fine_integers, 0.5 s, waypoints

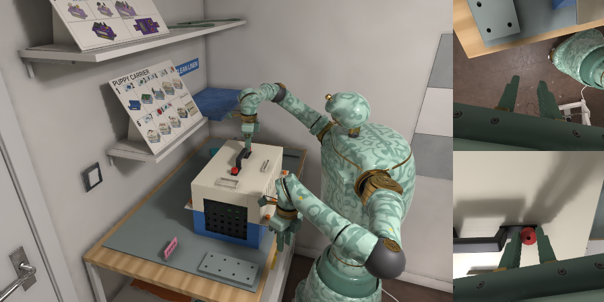R 475 -124 1156, 0 0 -100, -19 -98 0, 24. L 398 302 1019, 0 2 -100, -76 -65 -1, 30. Base. Camera 597 1039 1728, -2 -89 -45, -100 3 -1
47468,-12446,115634,-31221,3041,-34,2400,39775,30249,101862,-28415,12989,51,3048,0,0,0

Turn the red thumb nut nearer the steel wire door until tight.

47433,-12455,115583,-29535,10562,-52,1969,39765,30221,101883,-28413,12988,51,3048,-12,12,4
